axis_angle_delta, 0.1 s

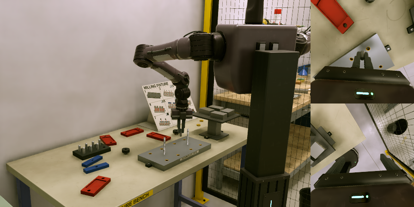R 458 -392 1111, 0 0 -100, 0 -100 0, 110. L 413 150 934, 0 1 -100, -20 -98 -1, 11. Base. Camera -1088 799 1500, 92 -31 -25, -31 -95 1

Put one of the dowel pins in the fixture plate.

right position: 0.0 0.0 0.0; rotation: -0.99 -0.13 -0.01 0.1
left position: -0.2 -1.9 -0.7; rotation: -0.83 -0.56 0.00 0.3; gripper: 0.0
base: 0.0 0.0 0.0
